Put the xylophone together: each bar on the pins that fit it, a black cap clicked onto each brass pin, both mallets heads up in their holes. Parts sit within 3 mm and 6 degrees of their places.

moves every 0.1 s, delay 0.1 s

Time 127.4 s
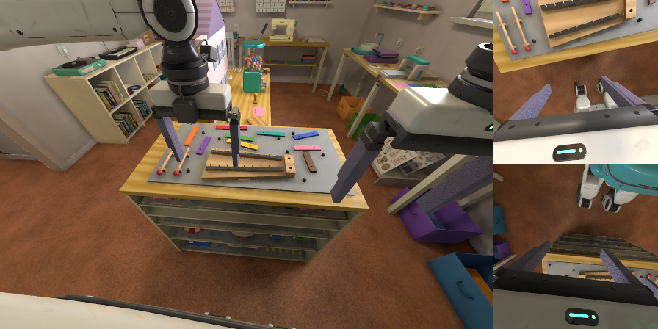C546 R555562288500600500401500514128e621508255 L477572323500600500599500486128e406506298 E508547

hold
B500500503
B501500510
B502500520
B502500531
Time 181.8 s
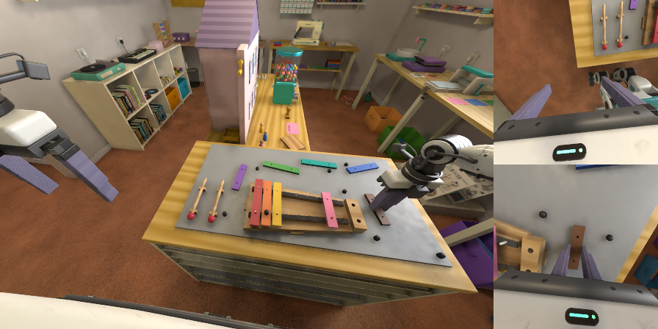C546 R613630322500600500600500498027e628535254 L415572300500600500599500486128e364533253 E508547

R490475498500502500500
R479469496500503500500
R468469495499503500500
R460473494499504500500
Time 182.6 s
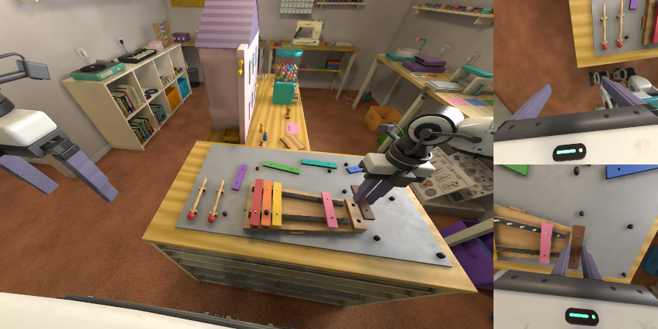C546 R586612318501600500599499489027e626527256 L415572300500600500599500486128e364533253 E508547

R471507495500502501500
R484509497500502501500
R494507499
R498503500500500500500
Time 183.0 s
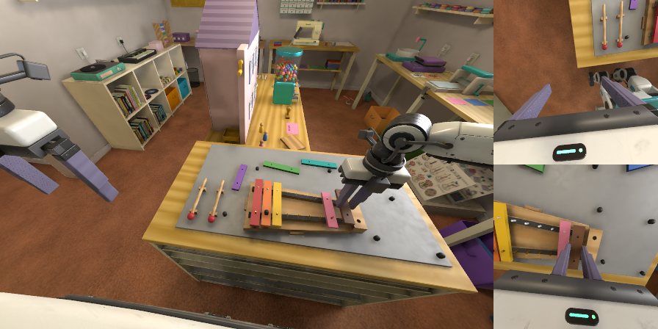C546 R575615316500600500599500485027e623527261 L415572300500600500599500486128e364533253 E508547

hold
hold
hold
R501503500
R500507501
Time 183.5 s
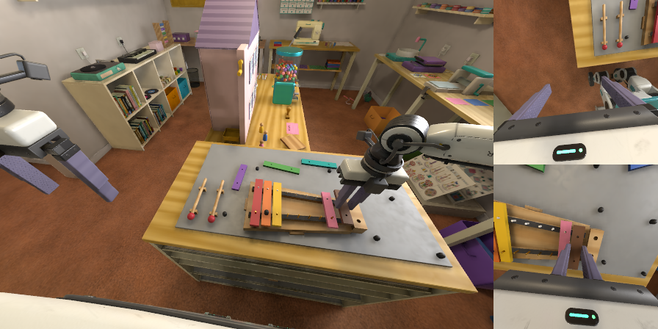C546 R575615316500600500599500486027e623527262 L415572300500600500599500486128e364533253 E508547

R500508500
R500508500
R500508500
R500508500500500500518
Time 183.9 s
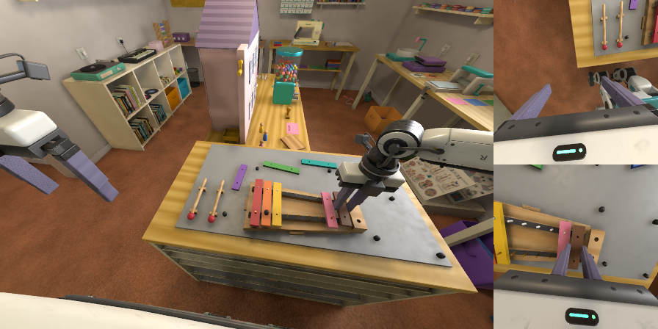C546 R575618316500600500599500485027e622528262 L415572300500600500599500486128e364533253 E508547

hold
R500501500
hold
hold
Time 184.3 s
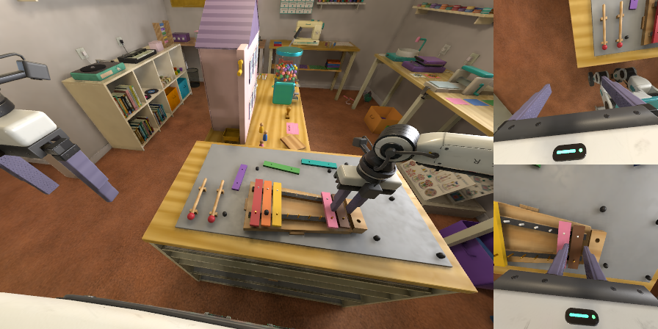C546 R575620316500600500599500485045e622529263 L415572300500600500599500486128e364533253 E508547

hold
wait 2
R499492500500499500500
R495485500500497500485
R483482500500492500500
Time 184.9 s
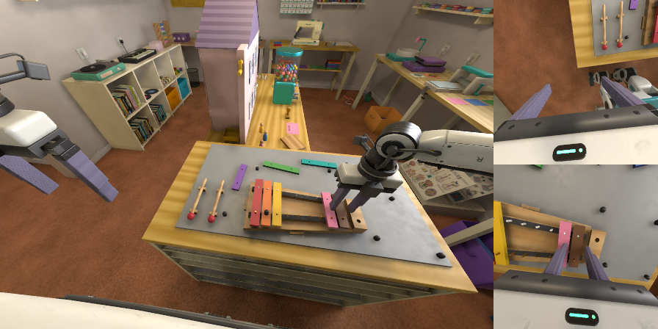C546 R574618316500600500599500487045e622529263 L415572300500600500599500486128e364533253 E508547

R470484501500486500500
R460489501500483500500e480492523
R453495501500482500500e475493527
R451498501500482500500e470496529
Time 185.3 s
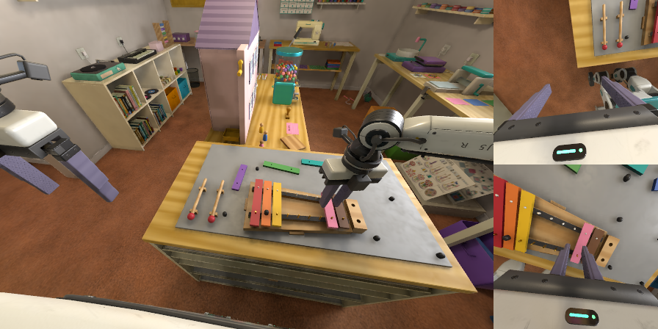C546 R560612317500600500600500508030e617526269 L415573300500600500599500486128e364533253 E508547

R450500500499482500500e470499527
R450500500500482501500e467500526
R450500501500481501500
R450500501500481500500
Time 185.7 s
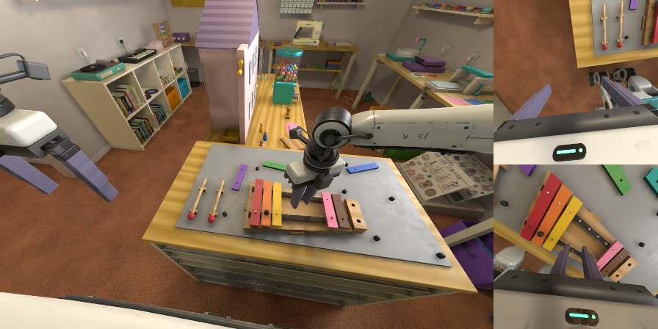C546 R537612317500600500593500536030e603524281 L415572300500600500599500486128e364533253 E508547

R450500500500482500500
R450500500500482501500
R450500501500482501500
R451500501501482501500
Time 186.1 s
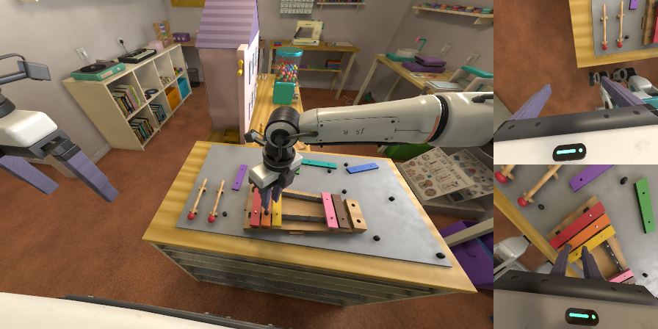C546 R515612317501600499579500561030e585526291 L415573300500600500599500486128e364533253 E508547

R451501501501481501500
R453505501500481501500
R456510501500482500500
R462516501501483500500
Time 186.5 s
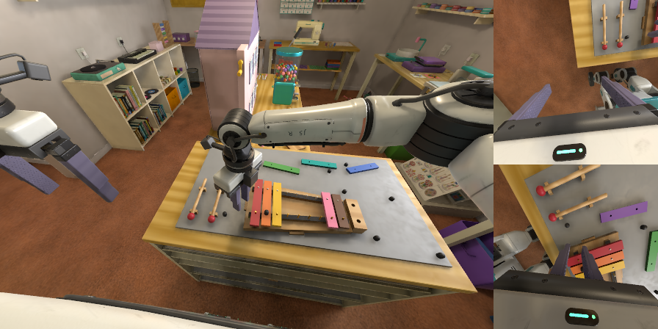C546 R493614318501600499558500581030e565529296 L415573300500600500599500486128e364533253 E508547

R469522500501485501500
R481522500501489501500
R492518501501494501500
R497510501
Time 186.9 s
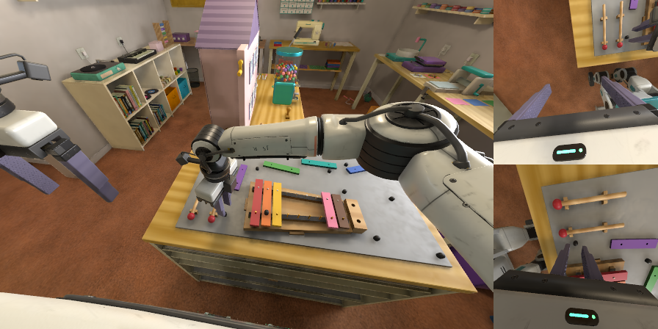C546 R482623318501600500540500592030e551536296 L415573300500600500599500486128e364533253 E508547

hold
R500500500500500500500
hold
R500501500
R500508500
R499515500
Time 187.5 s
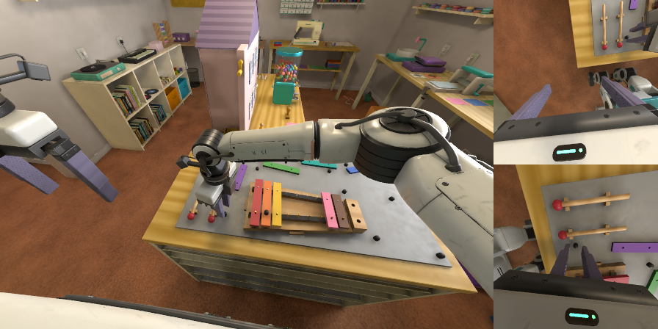C546 R481625318500600500540500592030e551538296 L415573300500600500599500486128e364533253 E508547

R499517500
R500515500
R500508500
hold
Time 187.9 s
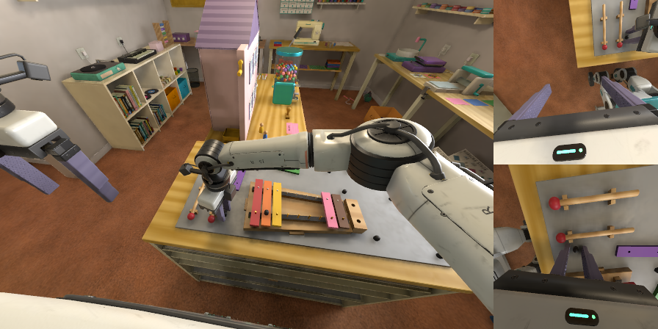C546 R481632318500600500540500592030e549542296 L415573300500600500599500486128e364533253 E508547

R500500500
R500500500500500500470
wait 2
R500500500
hold
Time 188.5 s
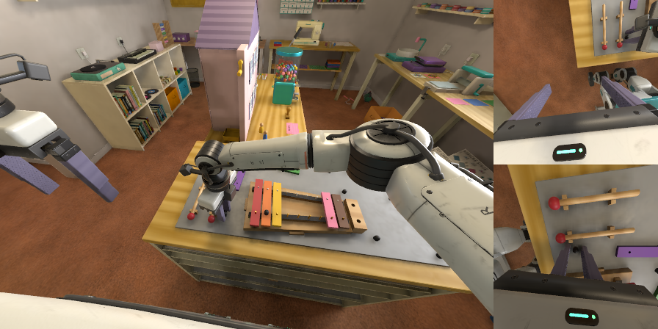C546 R481632318500600500540500592018e549542296 L415573300500600500599500486128e364533253 E508547

hold
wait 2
R500493500
R502484500
R510474499
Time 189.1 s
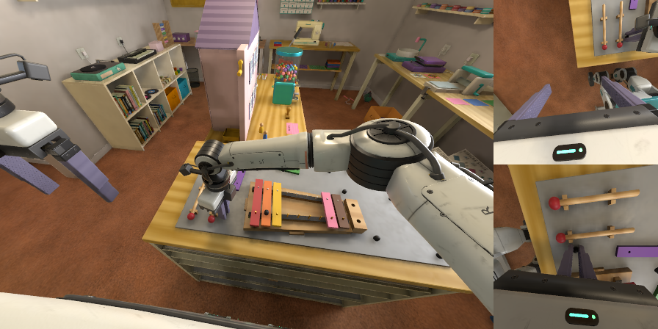C546 R481630318500600500540500592014e550541296 L415573300500600500599500486128e364533253 E508547

R520468496e522476502
R530467495
R537471494
R541484493
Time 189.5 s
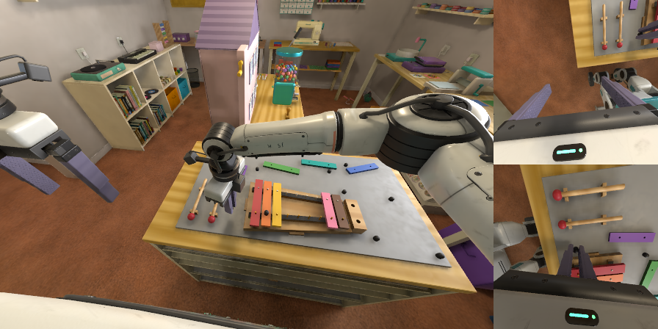C546 R490618317500600501540499592014e560532296 L415573300500600500599500486128e364533253 E508547

R540497493
R528506495
R515510497
R506508499
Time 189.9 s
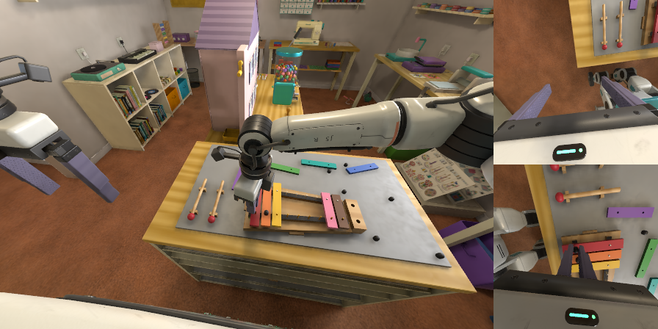C546 R505615314500600500540500592014e576529294 L415573300500600500599500486128e363533253 E508547

R502503500
hold
hold
hold
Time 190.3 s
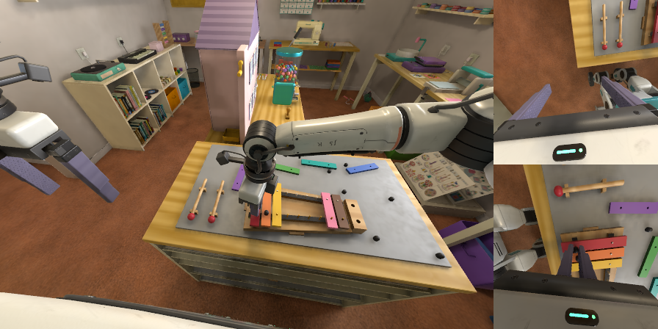C546 R507617314500600500540500592014e577530294 L415573300500600500599500486128e364533253 E508547

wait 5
R499504501
R499508501
R500509500
R500507500500500500510
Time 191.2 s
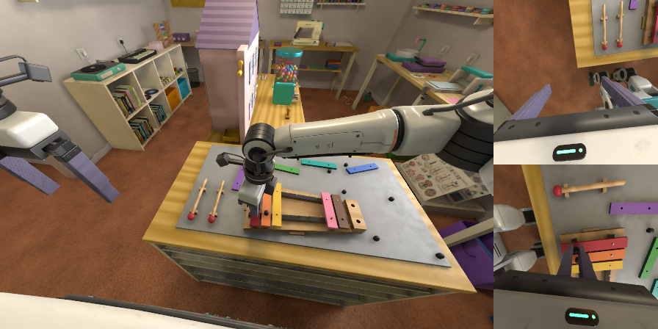C546 R507619314500600500540500592014e576531294 L415573300500600500599500486128e364533253 E508547

R500505500500500500507
R500502500
hold
hold
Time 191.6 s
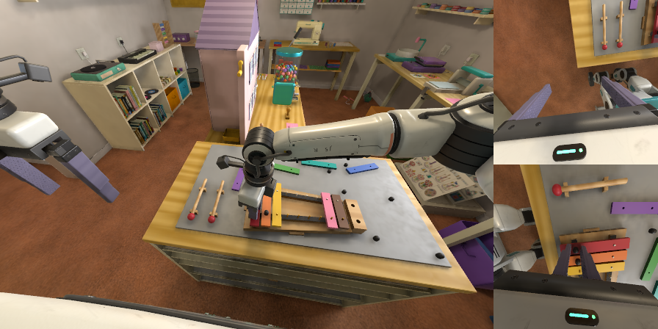C546 R507620314500600500539500592024e576532294 L415573300500600500599500486128e364533253 E508547

hold
hold
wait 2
R500491500
R503483501500500500509
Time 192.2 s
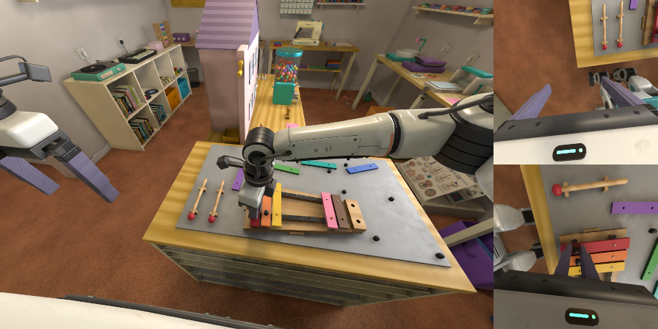C546 R507620314500600500540500592021e576532294 L415573300500600500599500486128e364533253 E508547

R517480503
R532481505
R544486506
R551494507
